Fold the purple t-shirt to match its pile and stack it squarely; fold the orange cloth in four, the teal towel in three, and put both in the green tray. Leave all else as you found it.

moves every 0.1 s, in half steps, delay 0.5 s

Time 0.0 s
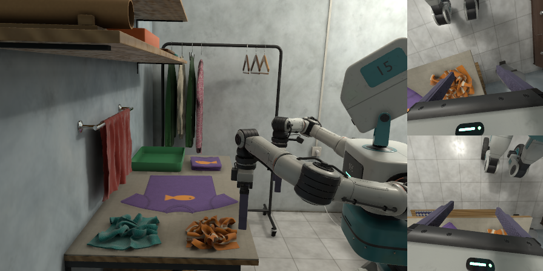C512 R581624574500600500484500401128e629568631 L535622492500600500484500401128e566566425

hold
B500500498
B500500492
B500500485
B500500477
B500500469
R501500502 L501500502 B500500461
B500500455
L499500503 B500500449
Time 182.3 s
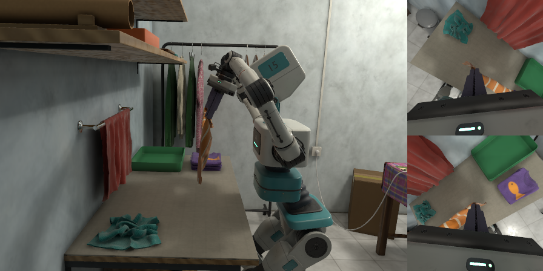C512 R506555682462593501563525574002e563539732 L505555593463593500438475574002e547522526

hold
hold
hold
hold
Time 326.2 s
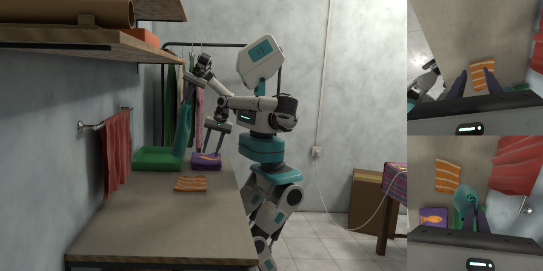C512 R473552683459591499409459497008e502512755 L509604626476596511403475503050e583538569

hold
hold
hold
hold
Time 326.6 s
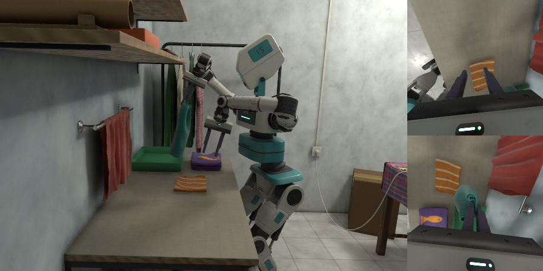C512 R473552683459591499409459497008e502512755 L509604626476596511403475503050e583538569

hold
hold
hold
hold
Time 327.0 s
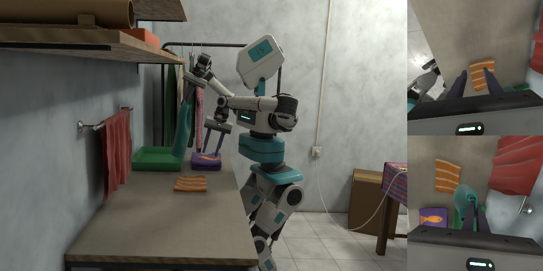C512 R473552683459591499409459497008e502512755 L509604626476596511403475503050e583538569

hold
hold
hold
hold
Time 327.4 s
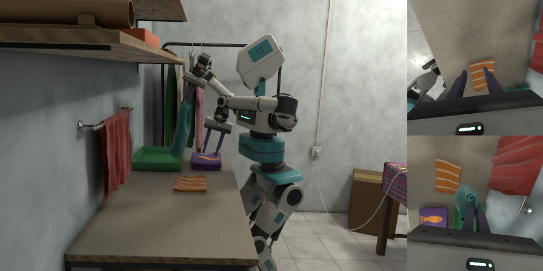C512 R473552683459591499409459497008e502512755 L509604626476596511403475503050e583538569

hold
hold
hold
R500500500
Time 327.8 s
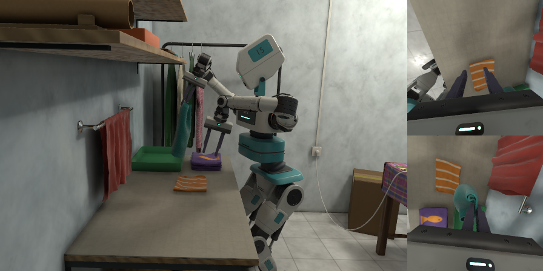C512 R473552683459591499409459497008e502512755 L509604626476596511403475503050e583538569

L500502500
R500502500e497494502 Le499494498
Re493488504 Le497488499
Re493482504 Le496484498
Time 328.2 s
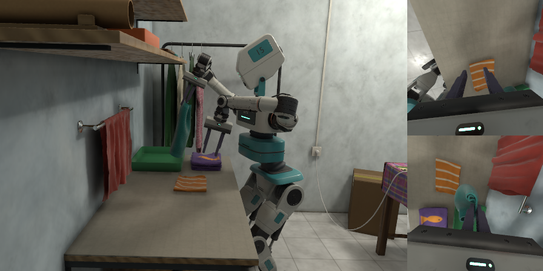C512 R473552683459591499409459497008e502512755 L509604626476596511403475503050e583538569

Re491480505 Le496480498
Re490478506 Le496478498
Re490476506 Le496476498
Re490474506 Le495474499
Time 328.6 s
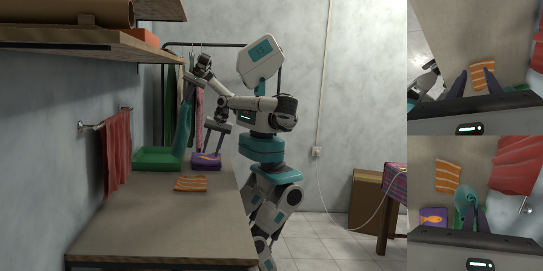C512 R473552683459591499409459497008e502511756 L509604626476596511403476503050e583537569

Re491472505 Le493474497
Re490474503 Le493476497
Re490476503 Le495478499
Re492480502 Le495478499
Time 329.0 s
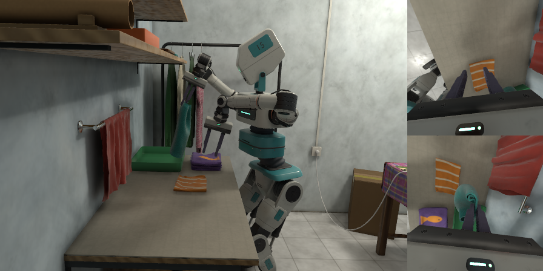C512 R473552683459591499409459497008e500506757 L509604626476596511403476503050e582532569

R500498500e494484501 Le496482500
Re497486502 L500498500e497488499
Le499494498
L500498500
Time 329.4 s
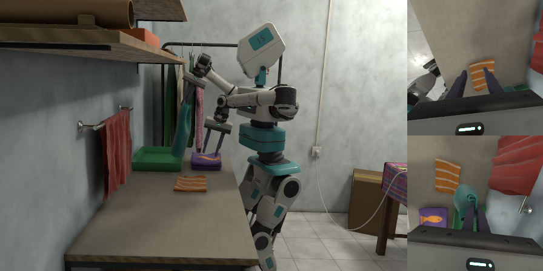C512 R473552683459591499409459497008e498500758 L509604626476596511403476503050e580526568

hold
hold
hold
hold
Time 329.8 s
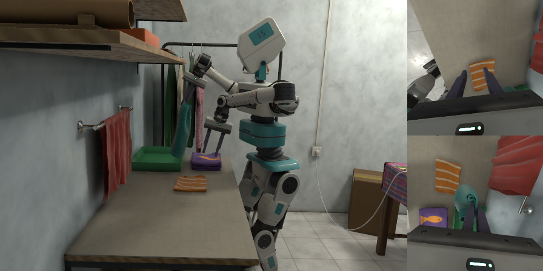C512 R473552683459591499409459497008e497498758 L509604626476596511403476503050e580524568

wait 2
R499500505499504498500
R497502511497508499500
R496504516496510500500
R498504520496512500500
R497504525493516500500
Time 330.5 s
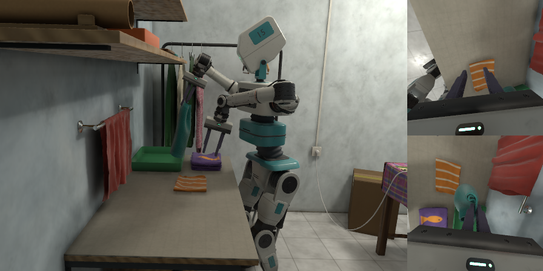C512 R473552683459591499409459497008e497497758 L509604626476596511403475503050e580524568

R496504528493518500500
R495506534493520500500
R494508536490524499500
R494508541488528500500
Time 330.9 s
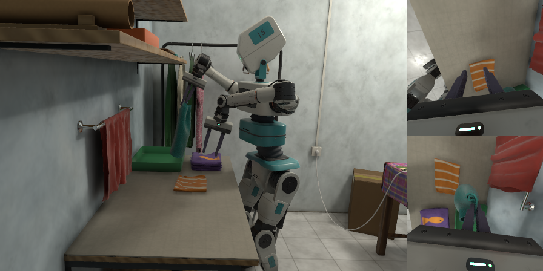C512 R472553685460591499409460503008e497498760 L509604626476596511403475503050e580524568

R495508545488528500500
R497510549487530498500
R495510550487532498500
R495510550487532498500
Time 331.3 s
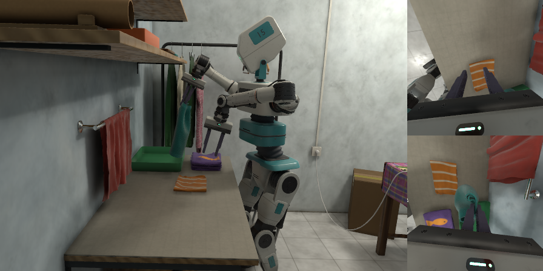C512 R471554692460592500410460518008e497499766 L509604626476596511403475503050e580524568

R498510550488532500500
R498510550488532500500e516510546
R498508550487532498500
R498508550487532498500
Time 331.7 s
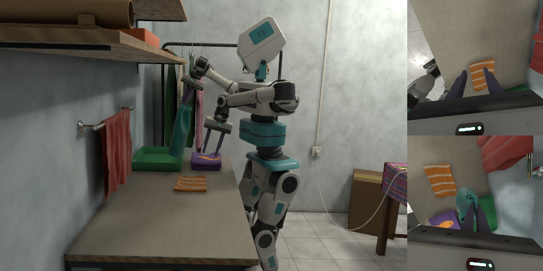C512 R470557703460592500417464543008e498503778 L509604626476596511403475503050e580524568

R498510550487532498500
R498510550487532498500
R499508549488532500500
R500508551488532500500
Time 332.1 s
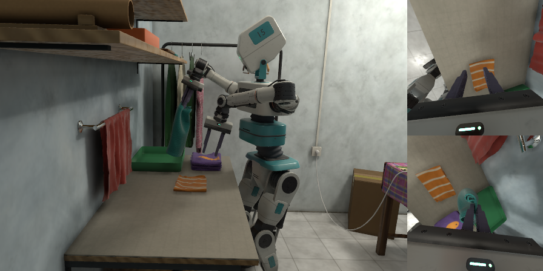C512 R469559713461592500428469562008e500505786 L509604626476596512403475503050e580524568

R500508551487532498500
R499508549487532498500
R499508549488532500500
R499508549488532500500
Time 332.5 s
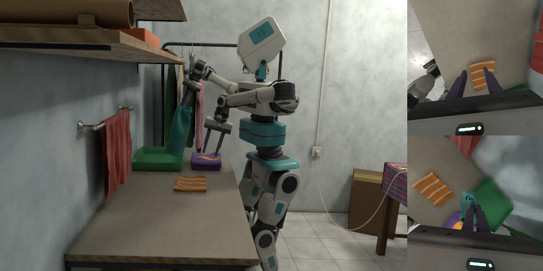C512 R469561725461592500447478582008e505511798 L509604626476596511403475503050e580524568

R500506551487532498500
R500506551488532500500
R500506551490532499500
R503506552490532499500
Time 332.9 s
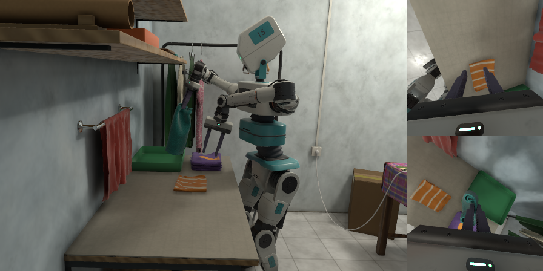C512 R469563736462593500468487594008e511517807 L509604626476596511403475503050e580524568

R504506554491534501500
R505508555491534501500
R505506555490534499500
R506506557490534499500
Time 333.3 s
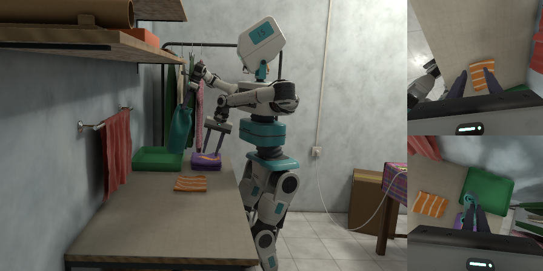C512 R469564747463593501491496600008e517524815 L509604626476596511403475503050e580524568

R508506556491534501500
R510506555491534501500
R509504553490532499500
R509506553490532499500
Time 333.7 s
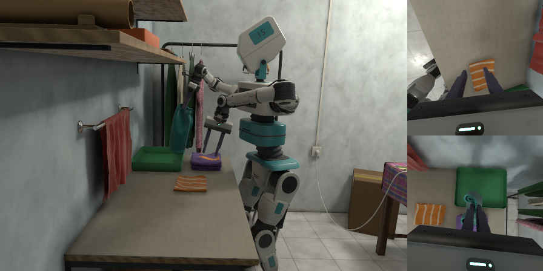C512 R470566759464593503517503599008e524532820 L509604626476596511403475503050e580524568

R510506552491534501500
R512506551491534501500e527536507
R511506549490534499500
R511506545490534499500
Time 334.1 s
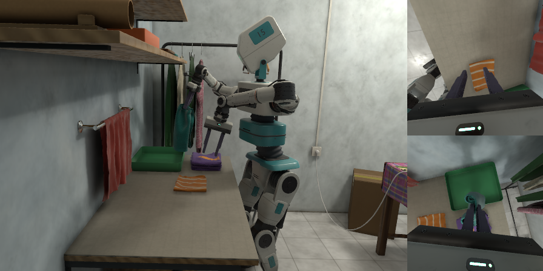C512 R472567770464593505538510592008e530537824 L509604626476596511403475503050e580524568

R511506542491534501500
R511506538491534501500
R513506537490534499500e524508504
R511506533490532499500e530500507
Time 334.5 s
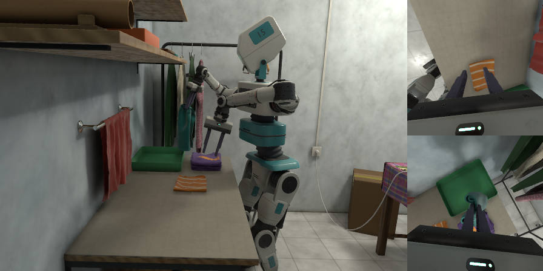C512 R474568782466594506561518577008e538546827 L509604626476596511403475503050e580524568

R513506529492532498500e528500509
R515506528492532498500e527502507
R515508528492530498500e526506505
R515508526492530498500e529500506
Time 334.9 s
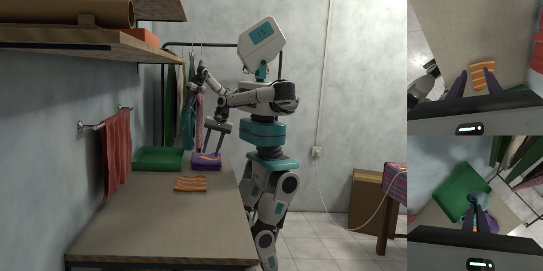C512 R477570791468594507579523558008e543550828 L509604626476596511403475503050e580524568

R516508523492530498500e529500506
R517506520493526500500e531496505
R515506517493524500500e531494505
R513506513493522500500e528490504
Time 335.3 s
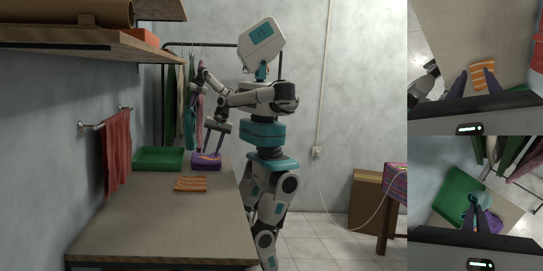C512 R480571797470595508590525536008e549551829 L509604626476596511403475503050e580524568

R512504512495520499500e520490502
R511504510495516499500e517494501
R509504507496514500500e517494501
R506502506497510499500e515492502
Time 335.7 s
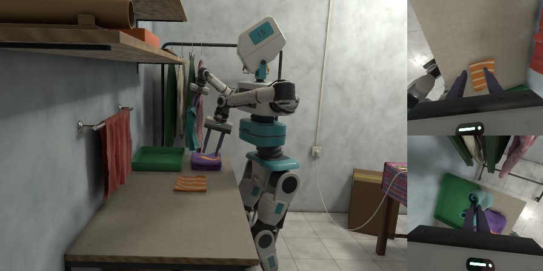C512 R483573802472596508595526516008e555550830 L509604626476596511403475503050e580524568

R505500504497508499500e510492501
hold
R501502502500502500500
R500500500
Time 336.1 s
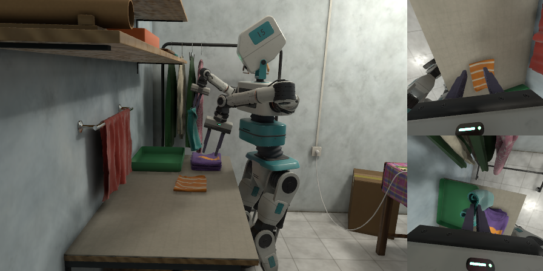C512 R486574804474596507596526503008e560548830 L509604626476596511403476503050e580524568

hold
hold
hold
hold
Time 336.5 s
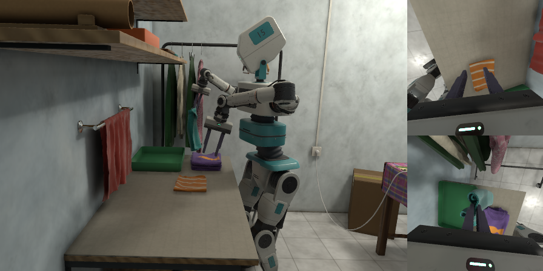C512 R486574805474596507597526499008e561547830 L509604626476596511403475503050e580524568

hold
hold
hold
hold
hold
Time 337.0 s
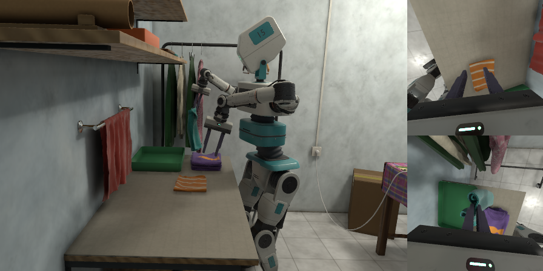C512 R486574805474596507597526499008e561547830 L509604626476596511403475503050e580524568

hold
hold
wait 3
R500504500
R500506500e510492501
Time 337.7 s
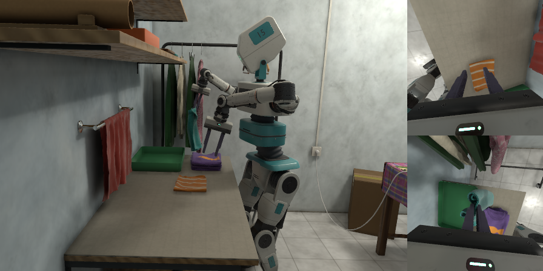C512 R486574805474596507597526499008e561547830 L509604626476596511403475503050e580524568

R500510500e512484500
R500512500499500498500e513490502
R500516500e512490500
R498518501e512492500
R500520500e513486499
R500522500499500498500
R498524501
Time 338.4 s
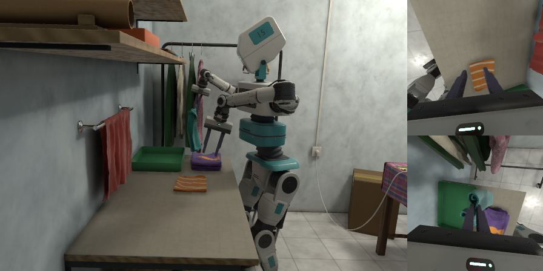C512 R486576805475596507597525499008e563545830 L509604626476596511403475503050e580524568

R497524502499500498500
R496522500499500498500
R495520499499502498500
R495518499499502498500
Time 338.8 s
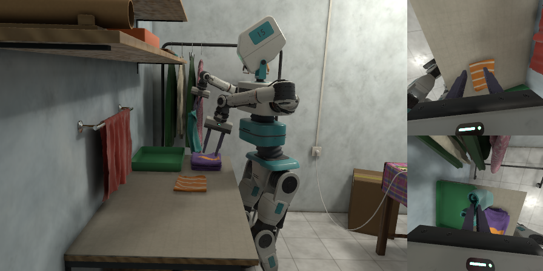C512 R486580805475597507597525499008e565543830 L509604626476596511403475503050e580523568

R491516501499500498500
R487514501
R481512500497500499500
R477510500
